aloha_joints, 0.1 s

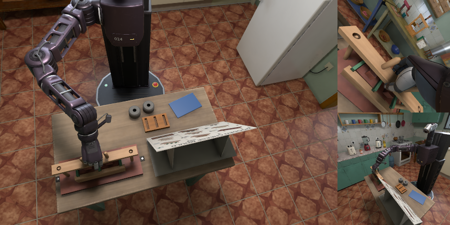R joints 92 28 -92 72 -113 61 -148, 662 -107 141, 4 -13 -99, 96 28 0, 29, tips 15 20 106, 17 62 106, 3 61 107, -8 34 56, -18 33 50. Torso joints 515. Base. Camera 904 51 986, -45 13 -88, 9 99 11
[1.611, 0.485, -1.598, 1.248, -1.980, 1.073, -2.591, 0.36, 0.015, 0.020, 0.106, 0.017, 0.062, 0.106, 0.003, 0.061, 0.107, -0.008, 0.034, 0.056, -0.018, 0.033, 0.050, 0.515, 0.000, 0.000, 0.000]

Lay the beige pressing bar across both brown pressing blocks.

[1.590, 0.486, -1.606, 1.249, -1.998, 1.053, -2.578, 0.18, 0.016, 0.044, 0.099, 0.017, 0.050, 0.104, 0.003, 0.050, 0.105, -0.008, 0.034, 0.056, -0.018, 0.033, 0.050, 0.515, 0.000, 0.000, 0.000]
